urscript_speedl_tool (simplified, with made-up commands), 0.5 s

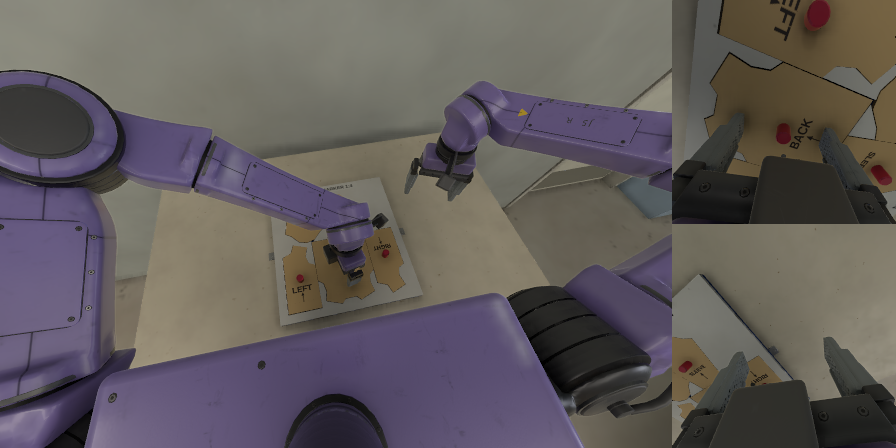R 228 459 336, 0 100 0, 98 0 -21, 94. L 20 556 186, 0 100 0, -39 0 92, 94. Base. Head -11 62. Camera 585, 0 88 47, 100 0 0

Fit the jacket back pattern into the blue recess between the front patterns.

right: speedl(in_tool([0.000, 0.000, 0.000, 0.00, 0.00, 0.00]), a=5)
right: rq_move(1)
left: speedl(in_tool([0.090, 0.047, -0.087, 0.00, 0.00, 0.00]), a=5)
left: rq_move(0)
set_base([0.000, 0.000, 0.000])
set_head([0.00, 0.00])
